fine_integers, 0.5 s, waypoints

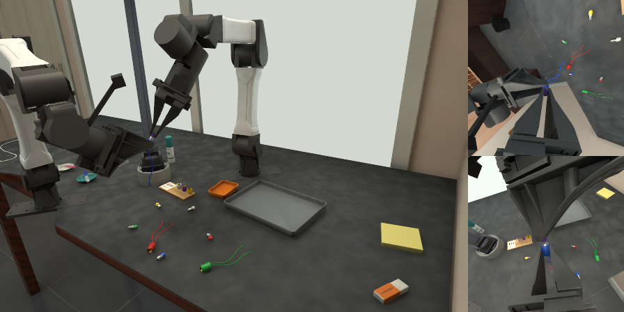R 282 8 221, -29 74 -60, 90 42 8, 13. L 267 27 239, 31 -56 -77, 17 83 -53, 9. Camera 947 42 444, -90 21 -38, 25 97 -5
28177,763,22118,-11981,-19759,-6980,1298,26674,2685,23868,1053,26543,-8239,871

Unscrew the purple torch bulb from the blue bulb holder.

28032,1009,22118,-11981,-19759,-6981,314,26480,2736,24068,-11583,26378,-10964,2670
